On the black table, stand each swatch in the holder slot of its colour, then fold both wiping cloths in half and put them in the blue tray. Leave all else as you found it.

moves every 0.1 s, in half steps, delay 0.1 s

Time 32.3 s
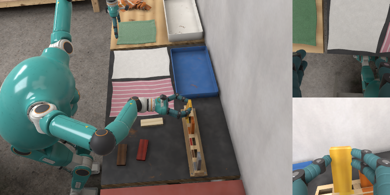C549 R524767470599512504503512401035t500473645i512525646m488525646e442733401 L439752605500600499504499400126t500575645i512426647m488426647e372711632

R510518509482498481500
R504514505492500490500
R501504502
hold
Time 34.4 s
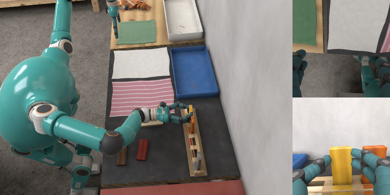C549 R526781472600500504504501400035t500473645i512525646m488525646e447745408 L439752605499600499504499400126t500575645i512426647m488426647e372711632

hold
R489498500t500508498i500494498m500493498
R478496498501500502500t500499500i500499500m500499500
R463492493503500507500t500499500i500502500m500502500
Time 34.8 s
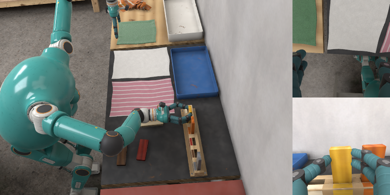C549 R525781472600500504504501400036t500473645i512525646m488525646e447745407 L439752605499600499504499400126t500575645i512426647m488426647e372711632

R452488487510500513500t500498500i500503500m500503500
R449486479521502526500t500496500i500506500m500506500
R451488474530506538500
R449488468540510547500t500497500
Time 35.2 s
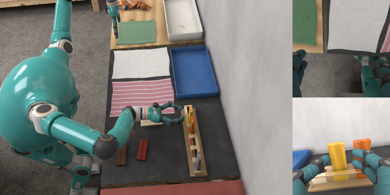C549 R515779468599514504502512401043t500470645i512529646m488529647e443741401 L439752605499600499504499400126t500575645i512426647m488426647e372711632

R446492465546514553500e450450449
R442494462548520556500e448450456
R439496459546526557500
R438500458543530556500t500500501
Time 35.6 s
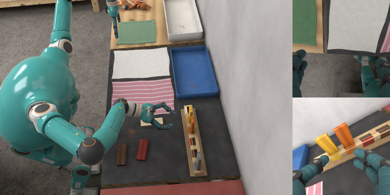C549 R503778461587550503480540411047t500468645i512531646m488531647e433731390 L439752605500600499504499400126t500575645i512426647m488426647e372711632

R438498456542534557500
R432502454537540556500
R430504452533544556500
R426508449528546556500
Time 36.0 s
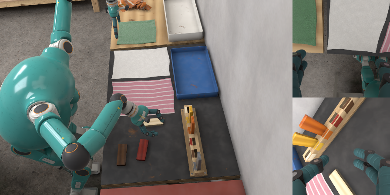C549 R488779451560580502440547435047t500468646i512531646m488531647e422725383 L439752605499600499504499400126t500575645i512426647m488426647e372711632

R422510445524550555500
R416514440519554555500
R412520440514554552500
R409526439507552546500
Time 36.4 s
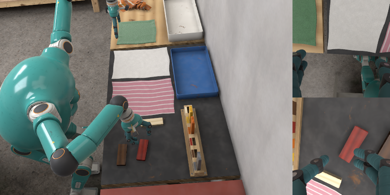C549 R470781439525597502408525470047t500468646i512531646m488531647e414724377 L439752605499600499504499400126t500575645i512426647m488426647e372711632

R412530440503546540500
R422536449500536528500
R437538460500524515500
R457538474
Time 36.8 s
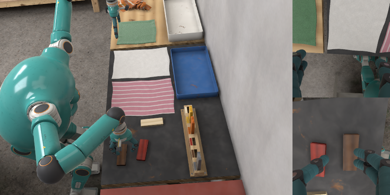C549 R452788428501600500400501500047t500468646i512531646m488531647e403726372 L439752605499600499504499400126t500575645i512426647m488426647e372711632

R476536484
R490524491
hold
R500500500500502500500
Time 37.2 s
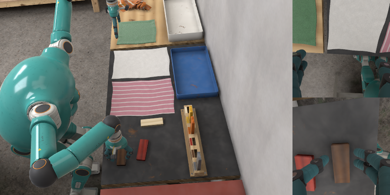C549 R447794424500600500400500503047t500468646i512531646m488531647e397727369 L439752605499600499504499400126t500575645i512426647m488426647e372711632

hold
hold
R502510499498498501500
R503522497
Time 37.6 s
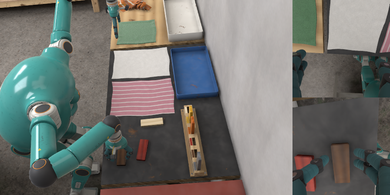C549 R447794424500600500400500504047t500468646i512531646m488531647e397727369 L439752605499600499504499400126t500575645i512426647m488426647e372711632

R503528497500498500500
R502524499
R500518500
R500512500
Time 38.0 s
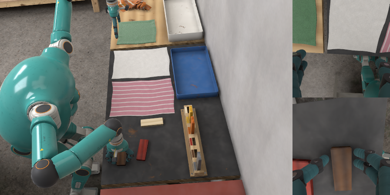C549 R448800424500600500400500502047t500468646i512531646m488531647e398728369 L439752605499600499504499400126t500575645i512426647m488426647e372711632

R500506500
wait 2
Rt500506500i500495500m500495500
R501502502
Ri500495500m500495500
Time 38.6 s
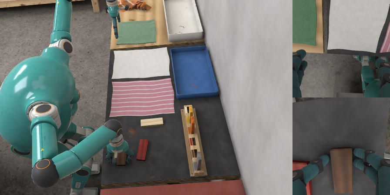C549 R448801424500600500400500502045t500469646i512530646m488530647e399728369 L439752605499600499504499400126t500575645i512426647m488426647e372711632

Rt500506499i500495500m500495500
R498502501t500501499i500495500m500495500
R498500501t500505499i500498500m500498500
Rt500511497i500494498m500494498
Rt500518495i500490497m500490497
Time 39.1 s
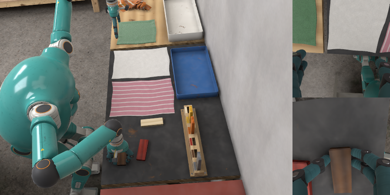C549 R448801424500600500400500502037t500471646i512525647m488526647e399728369 L439752605499600499504499400126t500575645i512426647m488426647e372711632

R500498500t500518494i500488496m500488496
R500496500i500487496m500487496
R504484500
R513470499500498500500
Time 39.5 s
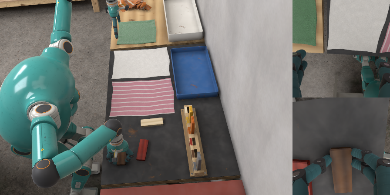C549 R448800424500600500400500502035t500474645i512526646m488526646e399728370 L439752605499600499504499400126t500575645i512426647m488426647e372711632

R528454500499494498500
R545444500500486494500
R565438500500472483500
R577436500497458471500
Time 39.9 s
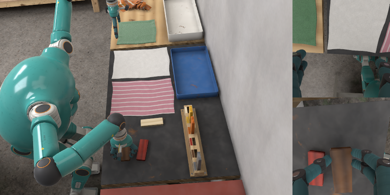C549 R455790424504600500400504494035t500474645i512526646m488526646e401727370 L439752605499600499504499400126t500575645i512426647m488426647e372711632

R579442499492450458500
R577452500487446451500
R568462499484446448500
R564468499480448448500
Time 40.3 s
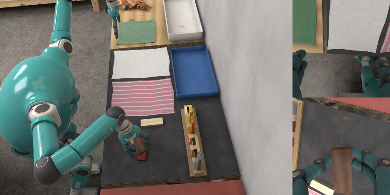C549 R473778425534594501415531458035t500474645i512526646m488526646e401726371 L439752605499600499504499400126t500575645i512426647m488426647e372711632

R558472499475452447500
R556478500471456447500
R553484498466458447500
R551486499464462446500
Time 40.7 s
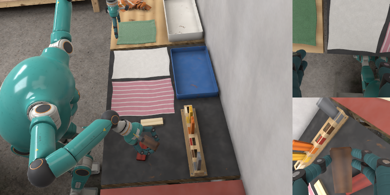C549 R486772425567574502451546426035t500474645i512526646m488526646e396726369 L439752605499600499504499400126t500575645i512426647m488426647e372711632

R549488498462468446500
R549492498460472447500
R549498500458476448500
R552500501458480448500
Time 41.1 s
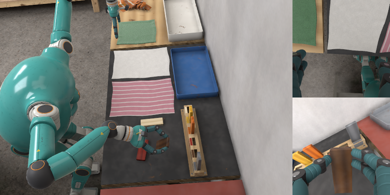C549 R498769424590543503488533407035t500474645i512526646m488526646e395728368 L439752605500600499504499400126t500575645i512426647m488426647e372711632

R563502501457486446500e554522511
R576504502455490445500e580532524
R584504506465494456500e584536529
R586514505484498476500e574532529
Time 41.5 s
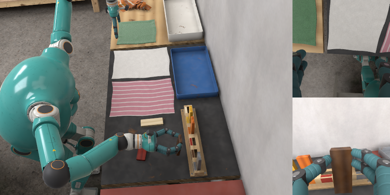C549 R513769425600507505504504400035t500474645i512526646m488526646e406733371 L439752605499600499504499400126t500575645i512426647m488426647e372711632

R576510502496500489500
R559508503
R534504499
hold
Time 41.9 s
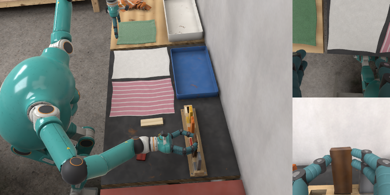C549 R527771426600500505505500400035t500474645i512526646m488526646e419738377 L439752605499600499504499400126t500575645i512426647m488426647e372711632

R502500499
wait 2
R501502502
R500506504502504499500
R500510504
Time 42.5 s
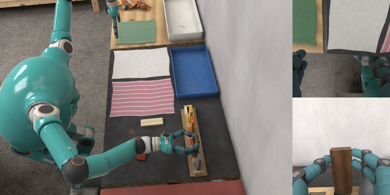C549 R528771426600500505505500400035t500474645i512526646m488526646e420739377 L439752605499600499504499400126t500575645i512426647m488426647e372711632

R501512502
R500512500
R500514500
R500520500
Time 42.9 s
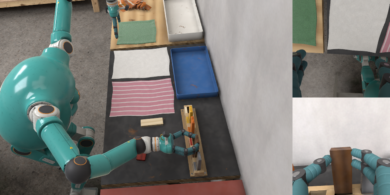C549 R528774426600499503503501400035t500474645i512526646m488526646e421740378 L439752605499600499504499400126t500575645i512426647m488426647e372711632

R500524500
R500524500
R500520500
R500514500
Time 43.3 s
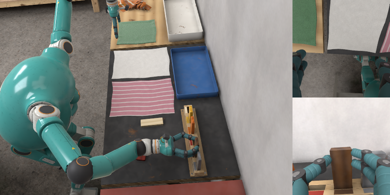C549 R528778426600500503503501400035t500474645i512526646m488526646e423742379 L439752605499600499504499400126t500575645i512426647m488426647e372711632

R500508500
R500504500
hold
hold
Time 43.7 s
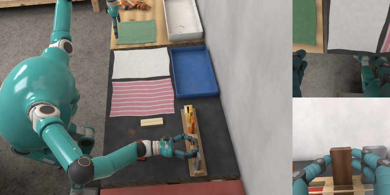C549 R528781426600500503503501400035t500474645i512526646m488526646e423744379 L439752605499600499504499400126t500575645i512426647m488426647e372711632

R489498500t500511497i500491498m500491498
R478496500501500502500t500503500i500498500m500498500
R468492506507500506500t500499500i500501500m500501500
R462488513513500512500t500498500i500502500m500502500
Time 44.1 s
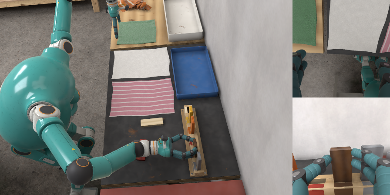C549 R526780426600501503503502400036t500473646i512526647m488526647e422743378 L439752605499600499504499400126t500575645i512426647m488426647e372711632

R463488516527502519500t500494500i500505500m500505500
R471490518541504527500i500505500m500505500
R476492522551508532500
R477494524559512535500t500498500
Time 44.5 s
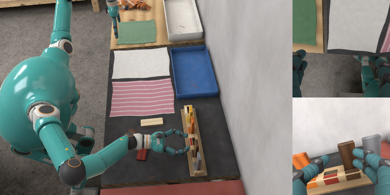C549 R518778430599516503498525403045t500469646i512530647m488530647e417738376 L439752605499600499504499400126t500575645i512426647m488426647e372711632

R476496527561518536500e498468505
R474496527562522538500e500472506
R475496529560526539500e506480509
R477498528558530538500e510484509
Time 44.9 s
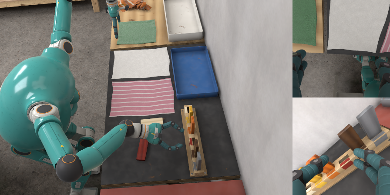C549 R512778435591542503474561425047t500468646i512531647m488531647e416733376 L439752605499600499504499400126t500575645i512426647m488426647e372711632

R476498531557534536500e517482515
R476500531555538536500e523486519
R474502532551542538500
R474502532549546537500
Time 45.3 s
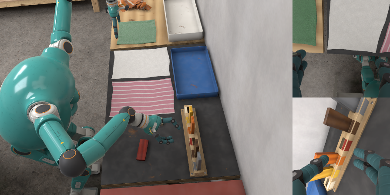C549 R507778442577564503441573465047t500467646i512531647m488531647e419729379 L439752605499600499504499400126t500575645i512426647m488426647e372711632

R475502534546548536500
R475502534542552535500
R473504534538554537500
R472506537535556536500
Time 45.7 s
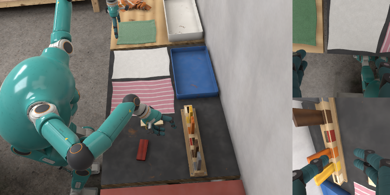C549 R500779449557582502419557514047t500467646i512531647m488531647e425728384 L439752605499600499504499400126t500575645i512426647m488426647e372711632

R470506540532560533500e532490533
R468508538528562532500
R466508539524564534500
R467510541521564532500
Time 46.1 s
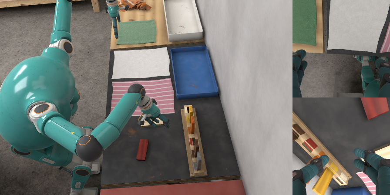C549 R493780457535594501425528560047t500467646i512531647m488531647e433726391 L439752605499600499504499400126t500575645i512426647m488426647e372711632

R466514544517566532500
R464518544512568532500e531500541
R460520546509566529500e526496539
R458524547505562524500
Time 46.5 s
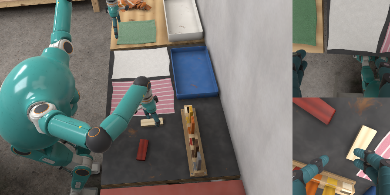C549 R484784466512599500459505591047t500467646i512531647m488531647e440727400 L439752605499600499504499400126t500575645i512426647m488426647e372711632

R460530546503552518500
R460538541503542512500
R470540529502524506500
R483536517
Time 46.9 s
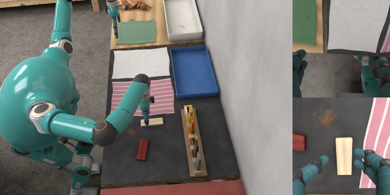C549 R475791475500600500493500600047t500467646i512531647m488531647e444728407 L439752605499600499504499400126t500575645i512426647m488426647e372711632

R492524507500502500500
hold
hold
hold
R499508496500496500500
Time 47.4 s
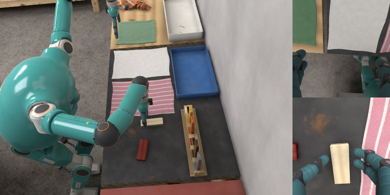C549 R474795477500600500495500600047t500467646i512531647m488531647e445731408 L439752605499600499504499400126t500575645i512426647m488426647e372711632

R498518494
R499524496500496500500
R499524498
R500518500
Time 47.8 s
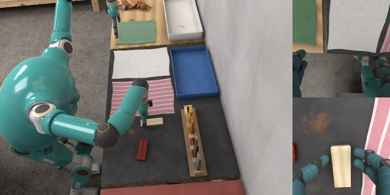C549 R473798476500600500493500600047t500467646i512531647m488531647e445732407 L439752605499600499504499400126t500575645i512426647m488426647e372711632

R500510500
hold
hold
hold
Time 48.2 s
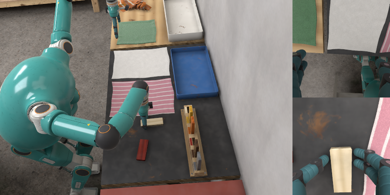C549 R473800476500600500492500600047t500467646i512531647m488531647e446733407 L439752605499600499504499400126t500575645i512426647m488426647e372711632

Rt500505500i500495500m500495500
R502500499
Rt500505500i500495500m500495500
Rt500505500i500495500m500495500
Rt500501500i500499500m500499500
Rt500506498i500496499m500496499
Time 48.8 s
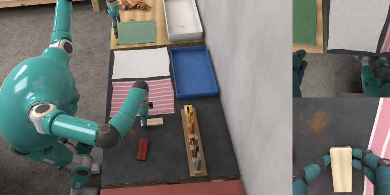C549 R474800476500600500492500600038t500472646i512527647m488527647e446733407 L439752605499600499504499400126t500575645i512426647m488426647e372711632

R500498500t500512496i500491497m500491497
Rt500517494i500487496m500487496
hold
R501496502t500516495i500487497
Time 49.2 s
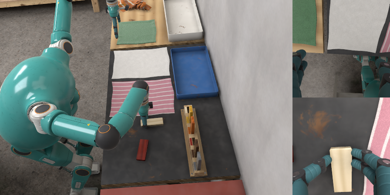C549 R474800476500600500492500600035t500474645i512526646m488526646e446733407 L439752605499600499504499400126t500575645i512426647m488426647e372711632

R504484500m500487497e499488503
R510468503500498500500e496478501
R521452505501488497500
R533444508500474494500
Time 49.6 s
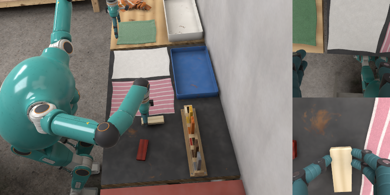C549 R475795476500600500490500600035t500474645i512526646m488526647e445731408 L439752605499600499504499400126t500575645i512426647m488426647e372711632

R542442509497454486500
R547448510496440478500
R547456510493434472500
R545462510490432469500e497484503
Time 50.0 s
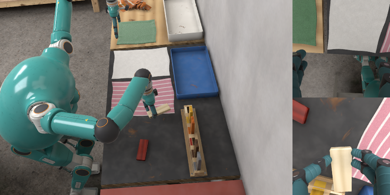C549 R485784478512599501456505590035t500474645i512526646m488526647e446727410 L439752605499600499504499400126t500575645i512426647m488426647e372711632

R540470510485432467500e493480498
R540474508481434467500
R537476507479436468500
R535478508476438466500
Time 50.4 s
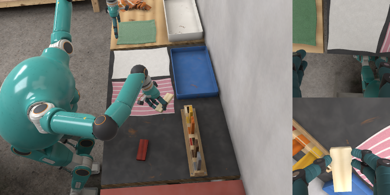C549 R494777481535594501422529556035t500474645i512526646m488526647e445724411 L439752605499600499504499400126t500575645i512426647m488426647e372711632

R535482506471440464500
R533484508466442464500
R532486509463444465500
R531488507458446465500e497492499
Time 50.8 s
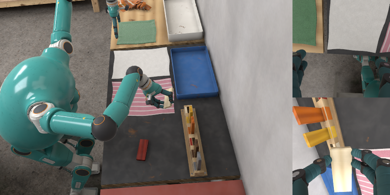C549 R502773482558581502419557510035t500474645i512526646m488526647e444723410 L439752605499600499504499400126t500575645i512426647m488426647e372711632

R531488507456450466500e499492503
R531488507454452464500e500492504
R529492508451456463500
R528494506449460462500
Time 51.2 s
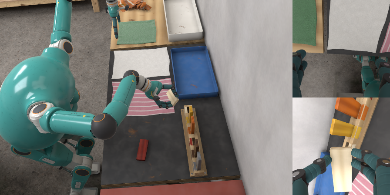C549 R509770484577564503442572461035t500474645i512526646m488526647e444722411 L439752605499600499504499400126t500575645i512426647m488426647e372711632

R528496506445464464500
R528496506442468462500
R526496507442472462500
R526498505440474463500
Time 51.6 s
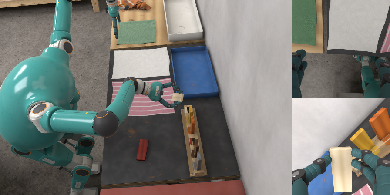C549 R516769485591541503476558422035t500474645i512526646m488526647e446722413 L439752605499600499504499400126t500575645i512426647m488426647e372711632

R526500505440480461500
R526502505440484461500e515502537
R522504506445490464500
R519504505453494469500
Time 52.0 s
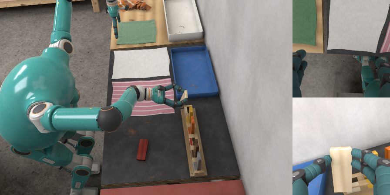C549 R521768487599516504501521402035t500474645i512526646m488526647e448723419 L439752605499600499504499400126t500575645i512426647m488426647e372711632

R517512504467496476500
R514518503481498484500
R509514501493500492500
hold
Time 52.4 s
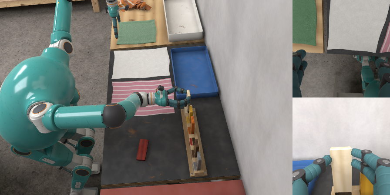C549 R525771487600501505505500400035t500474645i512526646m488526647e451726426 L439752605499600499504499400126t500575645i512426647m488426647e372711632

hold
hold
R502506499501502502500
R503512501499504503500
R503512501
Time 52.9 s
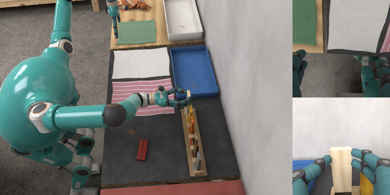C549 R525771487600501504504500400035t500474645i512526646m488526647e451727427 L439752605499600499504499400126t500575645i512426647m488426647e372711632

R501512502500502500500
R500514500
R500516500
R500520500
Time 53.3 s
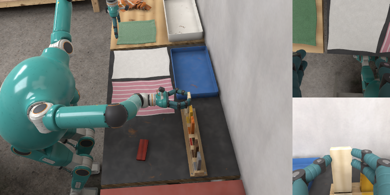C549 R525774488600501502502500400035t500474645i512526646m488526647e452729428 L439752605499600499504499400126t500575645i512426647m488426647e372711632

R500524500
R500524500
R500518500
R500512500
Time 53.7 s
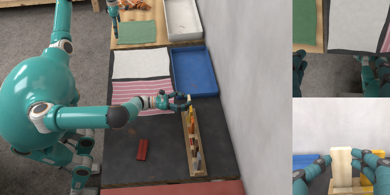C549 R525779488600501502502500400035t500474645i512526646m488526647e453732429 L439752605499600499504499400126t500575645i512426647m488426647e372711632

R500508500
hold
hold
hold
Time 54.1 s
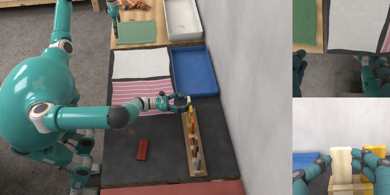C549 R525781488600501503503500400035t500474645i512526646m488526647e453733430 L439752605499600499504499400126t500575645i512426647m488426647e372711632

R488498498t500508498i500493498m500493498
R477496496501500502500t500501500i500499500m500499500
R466490490505500507500t500499500i500502500m500502500
R457488484510500515500t500498500i500503500m500503500
